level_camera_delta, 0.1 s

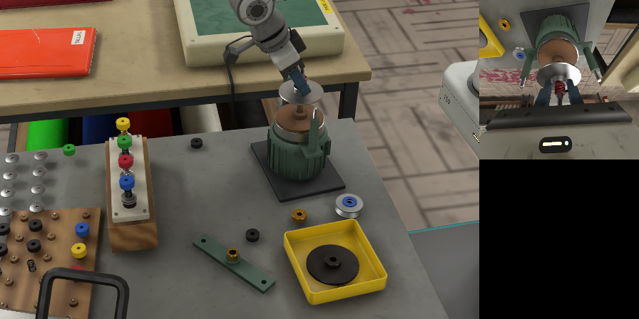R 120 797 1199, 46 88 13, -27 0 96, 32. Base. Camera 1020, 0 64 77, 100 0 0

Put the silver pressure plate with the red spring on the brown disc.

R500530500500500500469
